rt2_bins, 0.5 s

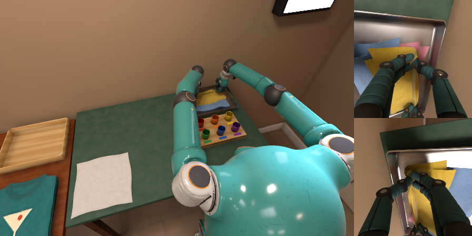R 735 -125 889, 31 2 -95, -95 -8 -31, 0, tips 0 -9 146, 12 4 148, -12 5 148. L 711 64 888, 30 2 -96, 95 6 30, 0, tips 0 7 147, 12 -6 148, -12 -6 147. Base. Camera -141 315 1685, 65 -12 -75, -20 -98 -1

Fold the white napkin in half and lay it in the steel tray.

0 134 129 130 129 121 127 124 128 96 130 128 163 130 128 162 129 135 128 130 130 119 128 121 128 164 130 128 94 130 128 96 130 128 128 128
